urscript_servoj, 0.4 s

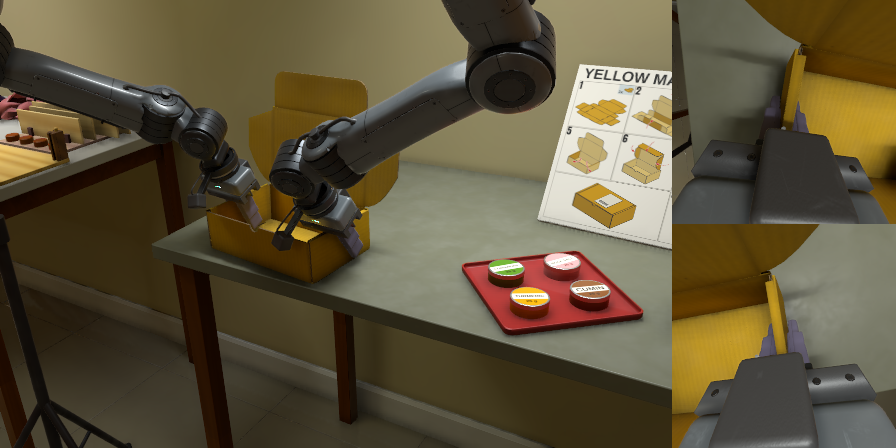R joints 35 20 -104 88 5 -74 107, 360 -37 27, 54 -10 -83, -18 -98 1, 13. L joints 7 40 -53 95 -15 -49 65, 396 195 23, 40 -7 -91, -18 -98 0, 13. Torso joints 608. Base. Camera -557 -537 532, 79 45 -41, 48 -88 -5
servoj([0.6128, 0.3439, -1.8178, 1.5404, 0.0795, -1.2957, 1.8753]) # right
rq_move(219) # right
servoj([0.1217, 0.6924, -0.9335, 1.6652, -0.2534, -0.8532, 1.1264]) # left
rq_move(220) # left
set_torso([0.608])
set_base([0.000, 0.000, 0.0000])

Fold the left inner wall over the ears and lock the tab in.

servoj([0.6325, 0.3271, -1.8731, 1.5172, 0.1143, -1.2968, 1.8909]) # right
rq_move(232) # right
servoj([0.1074, 0.7228, -1.0280, 1.6674, 0.0022, -0.7627, 1.0120]) # left
rq_move(230) # left
set_base([0.000, 0.000, 0.0002])
